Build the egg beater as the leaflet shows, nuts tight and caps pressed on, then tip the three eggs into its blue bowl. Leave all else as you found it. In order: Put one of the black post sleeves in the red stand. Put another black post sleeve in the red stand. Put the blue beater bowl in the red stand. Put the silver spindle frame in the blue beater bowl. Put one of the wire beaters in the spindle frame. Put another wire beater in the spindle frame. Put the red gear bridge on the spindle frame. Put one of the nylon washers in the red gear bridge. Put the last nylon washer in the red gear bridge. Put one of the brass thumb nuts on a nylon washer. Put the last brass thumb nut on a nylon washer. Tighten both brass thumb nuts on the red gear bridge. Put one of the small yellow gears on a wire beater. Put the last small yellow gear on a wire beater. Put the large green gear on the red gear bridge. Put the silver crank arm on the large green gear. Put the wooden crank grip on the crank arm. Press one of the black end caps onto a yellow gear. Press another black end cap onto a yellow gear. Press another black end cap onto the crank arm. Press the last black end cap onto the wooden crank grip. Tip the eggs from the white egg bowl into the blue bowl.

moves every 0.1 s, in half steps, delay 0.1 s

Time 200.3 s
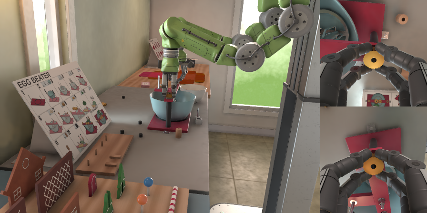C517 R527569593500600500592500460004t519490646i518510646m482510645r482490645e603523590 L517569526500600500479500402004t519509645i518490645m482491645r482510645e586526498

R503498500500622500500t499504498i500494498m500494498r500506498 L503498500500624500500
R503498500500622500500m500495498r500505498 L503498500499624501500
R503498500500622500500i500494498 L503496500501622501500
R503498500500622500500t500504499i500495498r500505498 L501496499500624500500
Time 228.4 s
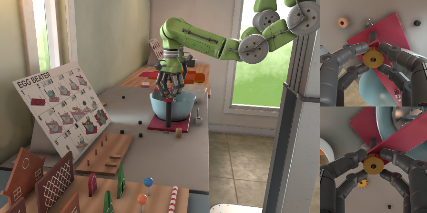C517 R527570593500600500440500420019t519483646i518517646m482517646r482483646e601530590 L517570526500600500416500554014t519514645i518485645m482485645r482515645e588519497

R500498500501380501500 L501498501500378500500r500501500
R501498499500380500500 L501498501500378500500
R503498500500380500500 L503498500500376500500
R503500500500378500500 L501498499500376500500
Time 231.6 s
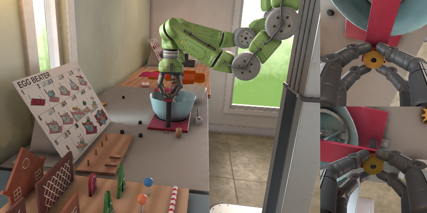C517 R527570593500600500499500600006t518488645i518510645m482511645r482488645e604515590 L517570526500600500600500496006t519511645i518489645m482490645r482511645e584533499

R501498499501566501500t500508497i500488495m500488495r500513494 L503496500500600500500t500492497i500513495m500512495r500487495
R501496499500566500500r500512495 L501496501500600500500t499491496i500515493m500514494r500485493
R503496500499564501500t500508497i500486494m500486494r500514494 L501496501500600500500t499491496m500515494r500484493
R501498499499564501500t500509496i500485493m500484493r500515493 L503496500500600500500t499492496i500513494m500513494r500486494
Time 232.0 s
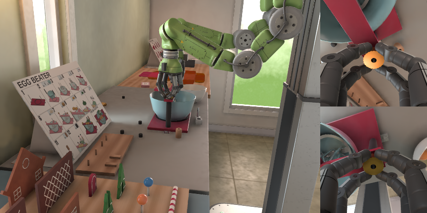C517 R527570593500600500545500590004t519489645i518509645m482510645r482489645e604517590 L517570526500600500573500431003t519509645i518490645m482491645r482510645e585532499

R501498499500564500500t500510496i500484493m500483493r500517493 L503496500500600500500t499493497i500512495m500511495r500487495
R501496499500564500500t499511495i500483492m500482492r500518492 L503496500501600501500t499494497i500510495m500510495r500489495
R501496499500564500500i500481491m500481491r500519491 L503496500501600501500i500509496m500509496r500490496
R501498499500566500500i500483492m500482492r500517492 L503498500500600500500t499495498m500508496
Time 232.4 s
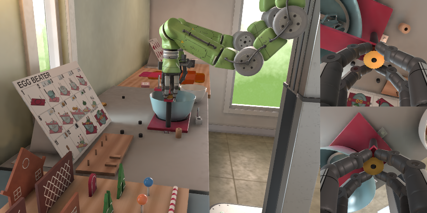C517 R527570593500600500580500560002t519491645i518509645m482509645r482490645e604519590 L517570526500600500509500400004t519510645i518490645m482491645r482510645e585529498

R500498500500566500500t499509496i500484492m500484492r500516492 L503496500500600500500i500508496r500491496
R500498500501564501500t499508496i500485493m500485493r500515493 L503496500500600500500m500507497
R500498500501564501500t499507497i500486494r500514494 L503498500500600500500
R500498500500564500500m500486494r500513494 L503498500500600500500
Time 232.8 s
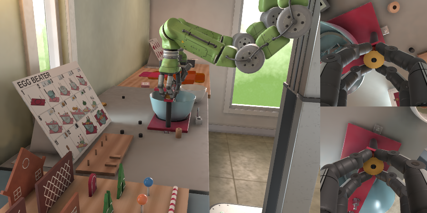C517 R527570593500600500598500518002t519491645i518509645m482509645r482490645e603521590 L517570526500600500441500419005t519510645i518490645m482491645r482510645e586527498

R501498501500564500500 L501498499500600500500
R501498501500564500500t499507497i500487494m500487494 L501496499500600500500
R500498500500564500500t499506497r501512494 L503496500500600500500t499498499i500505498m500504498r500495498
R500498500500566500500i501488495m501488495r501511495 L503498500500600500500r500494498
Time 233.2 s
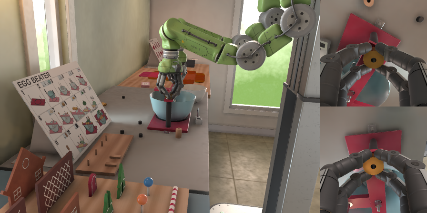C517 R527570593500600500596500472003t519490645i518509645m482510645r482490645e603523590 L517570526500600500403500478005t519509645i518489645m482490645r482510645e587524498

R501498501501566501500t499506498i501489495m501488495r501511495 L503498500500600500500i500505498r500495498
R501498501501564501500 L500496500501600501500t499497499i500506498m500505498r500493497
R500498500500564500500i501488494m501487494r501512495 L500496500501600501500t499496498i500508496m500506497r500491496
R501498501500564500500i501489495m501488494r501511495 L500496500500600500500t499496498i500510496m500507497r500489496
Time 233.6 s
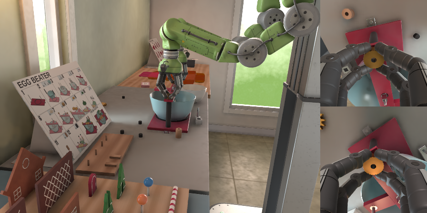C517 R527570593500600500573500432003t519490645i518509645m482510645r482490645e602525590 L517570526500600500412500547004t520508645i518488646m482492645r482511646e587522498

R501498501500564500500t499505498i501490496m501490496r501510496 L501496499500600500500r500490496
R501498501500564500500i501491496m501490496r501509496 L500496500501602501500i500510496m500504498r500492497
R501498501500562500500t499504498i501492497m501491496r501508497 L500496500501598501500t497500500i500509497m500501499r500494498
R501498501500548500500i501492497m501491496r501508497 L500494500499576501500t497501501m500501500
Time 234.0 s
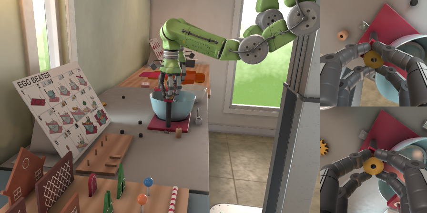C517 R527570593500600500535500406003t519490646i518509645m482510646r482490645e602527590 L517570526501600500463500593000t522504643i518488646m482497643r482509645e588519497

R503498500500500500500i501493497m501492496r501507497 L503498500500500500500t496503502i500507498m500497501r500495498
Ri501493497m501492496r501507497 Lr500495498
Ri501492497m501492497r501508497
Rt500503499i501492497m501492497r501508497
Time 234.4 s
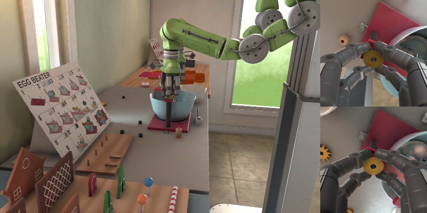C517 R527570593500600500529500404004t518490645i518510646m482510645r482489645e601527590 L517570526500600500471500596004t521507645i518487646m482495644r482509645e588518497

hold
Ri501491496m501491496r501510496 Lt497500500i500507498m500498501r500497499
R501498501500522500500t499504498i501490495m501490496r501511495 Lt497501500i500505498m500497501r500498499
R501496501500556500500i501490495m501491496r501510495 Li500504499m500496502r500499500
R501496501500580500500i501492496m501491496r501508496 Lt498502501i500503499m500495502r500500501
R500496503501588501500t499505497i501491496m501489495r501509496
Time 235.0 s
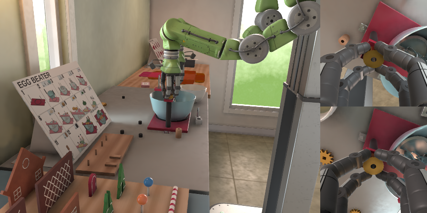C517 R527570593500600500512500401004t519489645i518509645m482510645r482490645e601528590 L517570526500600500471500596006t521509645i518487646m482495644r482509645e588518497

R501496501501590501500t499507497i501489495m501487494r501510495 Li500502500m500495502
R501496501500590500500i501488495m501486494r501512495 Lm500495502r500501500
R501496501499574501500t500509496i501486493m501484492r501514494
R501496501500552500500i501486494m501484493r501514494 Lt498501500
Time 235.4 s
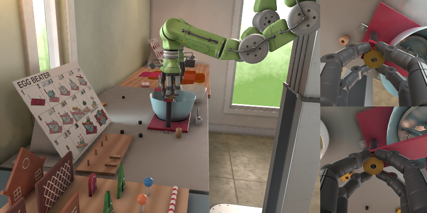C517 R527570593500600500452500412003t518489645i518508645m482510645r482490645e601530590 L517570526500600500471500596007t520510646i518487647m482491646r482510646e588518497

R501496501500536500500t500510496i501486494m501483493r501514494
R503498500500492500500i501486494m501483493r501514494 L503498500m500499500
Ri501486493m501484492r501514493
Rt499509496i501486493m501484492r501514493
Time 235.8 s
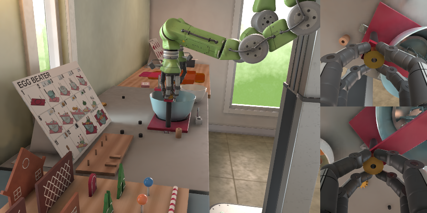C517 R527570593500600500435500424003t519490645i518508645m482509646r482490645e600531590 L517570526501600500471500596007t519510646i518488647m482490646r482511646e588518497

Ri501486493m501485493r501514493
Ri501486493m501486493r501514493
R504498501500506500500t499506498i501489495m501489495r501511496 L504498501500508500500t499499500i500503499m500502499r500497499
R504496501500530503500t499504498i502491496m502491496r502509496 L503496503499530501500
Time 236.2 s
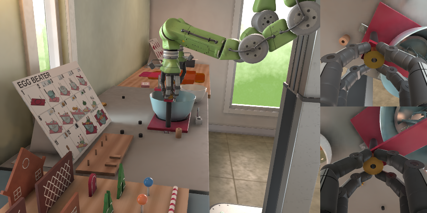C517 R527570593500600500438500421002t519490645i518508645m482509645r482490645e600531590 L517570526501600500471500596007t519510646i518488647m482489646r482511646e588518497

R503496503500552503500t499504499i502493497m502492497r502507497 L503496503500552503500
R503496503500564500500t499504499i502494498m502492497r502506498 L503496503501562501500m500501500
R503496503500558500500i502495498m502492497r502505498 L501496501500558500500i500503499r500498499
R503496503500536500500t499503498i502496498m502493497r502504498 L503496503500536500500t498503501i500502499m500499500
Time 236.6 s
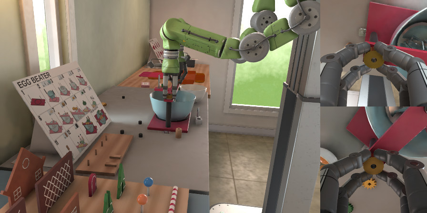C517 R527570593500600500415500447003t518489646i518508646m482511646r482491645e600532590 L517570526500600500506500600004t520507645i518487647m482490646r482513647e588517497

Rt499502499i502499499m502495498r502502499e503494500
Rt500501499i502500499m502496498r502500499 Lr500499500
Rt500503499i502498499m502493497r502501499
Rt500504498i502495498m502490496r502503498 Lt500498500i500504499m500502500r500499500
